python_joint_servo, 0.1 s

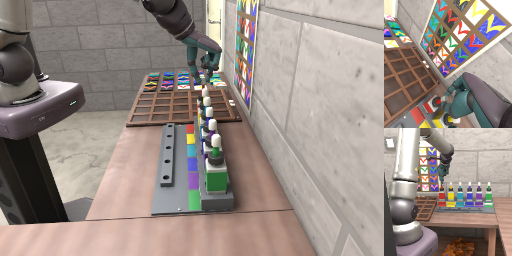R joints -12 24 -6 93 41 39 -65, 582 148 154, 0 0 -100, 71 70 0, 4, tips 15 32 124, 16 59 126, 6 44 66, -10 41 59, -21 40 53. Torso joints 595. Base. Camera 797 -510 370, -32 82 -47, 94 34 -4
arm.servo_j([-0.209, 0.423, -0.111, 1.632, 0.719, 0.676, -1.141])
arm.gripper.move(0.004)
arm.move_thumb(0.015, 0.032, 0.124)
arm.move_index(0.016, 0.059, 0.126)
arm.move_middle(0.006, 0.044, 0.066)
arm.move_ring(-0.010, 0.041, 0.059)
arm.move_little(-0.021, 0.040, 0.053)
torso.move(0.595)
base.move(0.000, 0.000, 0.000)

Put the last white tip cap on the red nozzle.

arm.servo_j([-0.200, 0.433, -0.101, 1.641, 0.735, 0.658, -1.162])
arm.gripper.move(0.000)
arm.move_thumb(0.016, 0.038, 0.123)
arm.move_index(0.016, 0.054, 0.124)
arm.move_little(-0.021, 0.040, 0.054)
